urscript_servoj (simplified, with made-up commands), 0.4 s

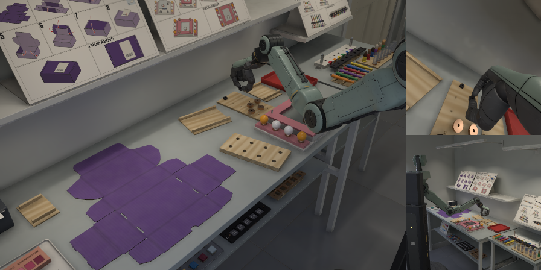R joints 60 39 77 7 -78 -11, 482 -613 871, 2 -2 -100, 66 -75 3, 3, tips 23 40 129, 24 70 131, 8 53 79, -13 51 70. Torso joints 561. Base. Camera 459 813 1623, 11 -82 -57, -99 -12 -2
servoj([1.0521, 0.6769, 1.3463, 0.1286, -1.3584, -0.1885])
rq_move(249)
set_thumb([0.023, 0.040, 0.129])
set_index([0.024, 0.070, 0.131])
set_middle([0.008, 0.053, 0.079])
set_ring([-0.013, 0.051, 0.070])
set_torso([0.561])
set_base([0.000, 0.000, 0.0000])

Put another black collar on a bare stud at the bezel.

servoj([1.1013, 0.4737, 1.7203, 0.1574, -1.5446, -0.2063])
rq_move(254)
set_thumb([0.023, 0.042, 0.127])
set_index([0.025, 0.066, 0.130])
set_base([0.000, 0.000, -0.0004])
